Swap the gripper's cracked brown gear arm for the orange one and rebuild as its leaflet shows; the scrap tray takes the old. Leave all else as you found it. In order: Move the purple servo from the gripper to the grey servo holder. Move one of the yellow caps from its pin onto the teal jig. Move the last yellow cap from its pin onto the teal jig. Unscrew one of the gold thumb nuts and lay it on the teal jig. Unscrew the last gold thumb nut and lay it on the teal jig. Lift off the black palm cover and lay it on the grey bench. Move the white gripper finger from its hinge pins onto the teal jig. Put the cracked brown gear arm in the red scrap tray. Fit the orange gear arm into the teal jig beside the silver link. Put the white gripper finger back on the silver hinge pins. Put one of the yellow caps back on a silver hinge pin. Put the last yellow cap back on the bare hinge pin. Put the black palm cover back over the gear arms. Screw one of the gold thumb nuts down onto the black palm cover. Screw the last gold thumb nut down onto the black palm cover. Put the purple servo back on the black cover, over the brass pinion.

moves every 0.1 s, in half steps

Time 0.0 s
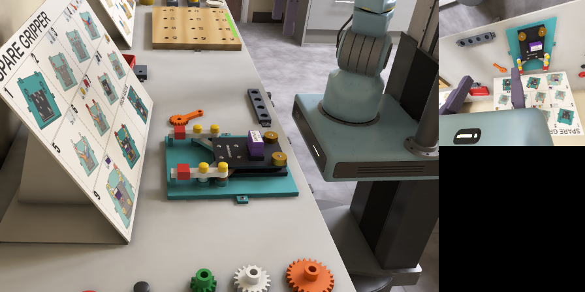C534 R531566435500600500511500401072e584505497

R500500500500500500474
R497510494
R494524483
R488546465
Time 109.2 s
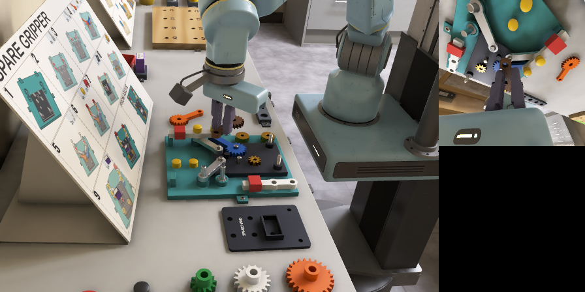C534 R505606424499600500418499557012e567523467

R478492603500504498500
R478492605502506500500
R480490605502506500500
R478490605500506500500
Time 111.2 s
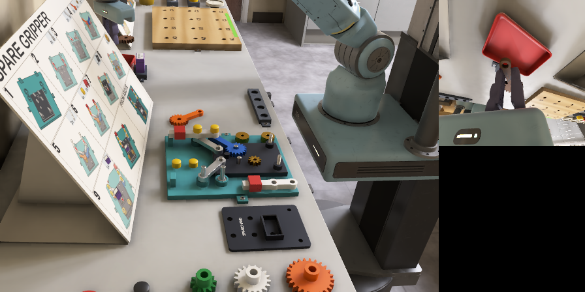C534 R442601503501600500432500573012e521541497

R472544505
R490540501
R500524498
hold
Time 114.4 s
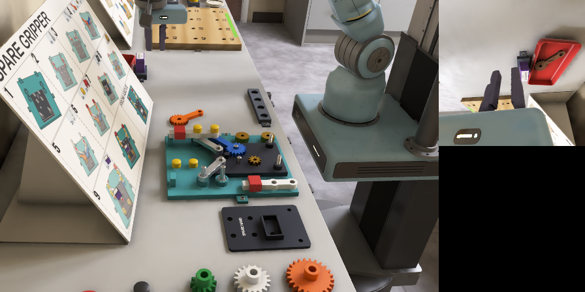C534 R467601495499600500403499476019e543520501

R598500477502396500500
R589500470502398498500
R576500457500398498500
R560502445500398498500
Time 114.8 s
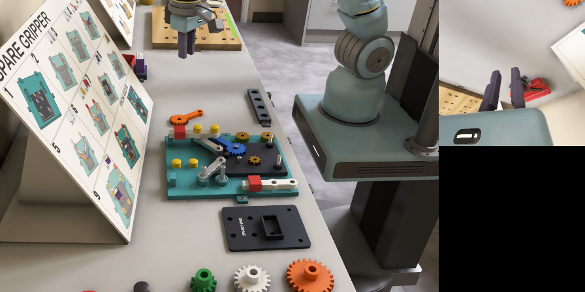C534 R487601486499600500457499410019e556512506

R547500432500396500500
R531500420500398500500
R520500409500396500500
R512506408500404500500
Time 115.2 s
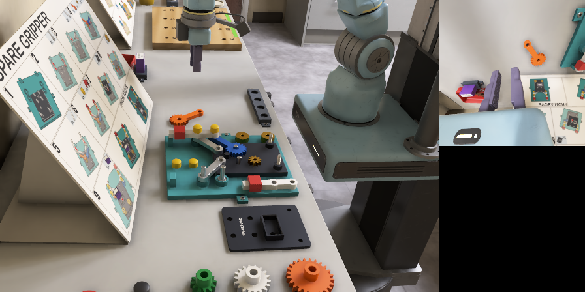C534 R493601471500600500523500403019e557512504

R507514419500418500500
R505534441500438500500
R502558468500464500500
R502566486500484500500
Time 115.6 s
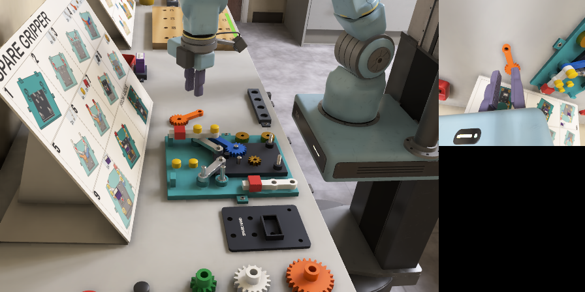C534 R494611457500600500566500425019e551516499

R500556496
R500534500
R500514502
hold
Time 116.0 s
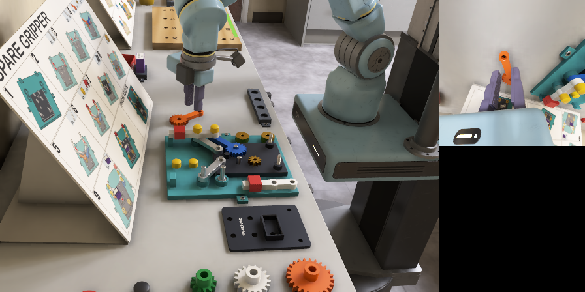C534 R494617457500600500567500425019e547518497

hold
R500510500
R500520502500502500500
R500524502
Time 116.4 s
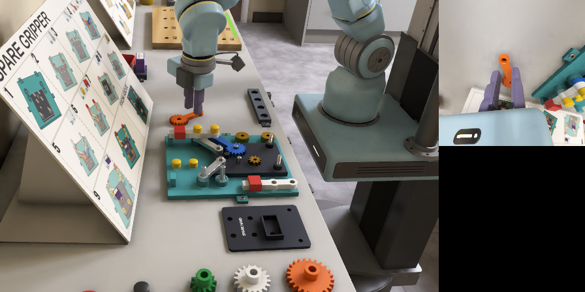C534 R494620457500600500566500425019e546519496

R500522502500502500488
R498514502
R496506502
hold
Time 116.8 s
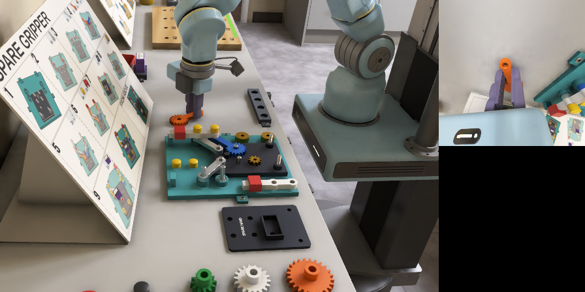C534 R494622458500600500565500424012e545520496

hold
hold
R500484500
R500462500
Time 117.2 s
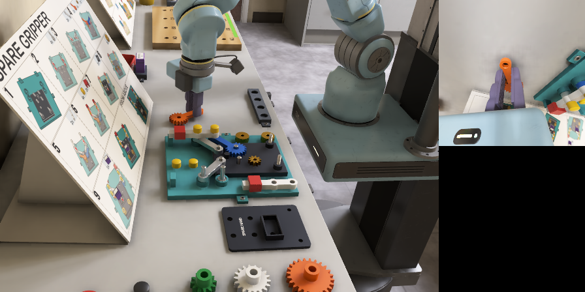C534 R494621458500600500565500424012e545520496

R500434500
R500418498500504500500
R502426486500520500500
R507446469500542500500
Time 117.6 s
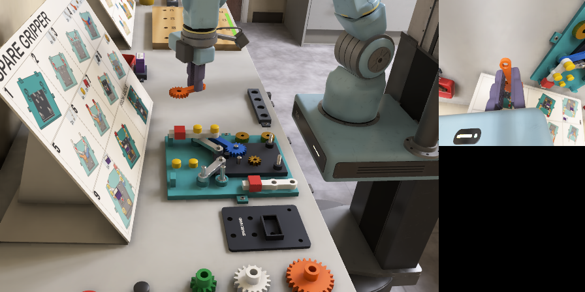C534 R494604456499600500557500418012e552515498

R511472452500568500500
R513490442500584500500
R515498436500592500500
R515500436500592500500
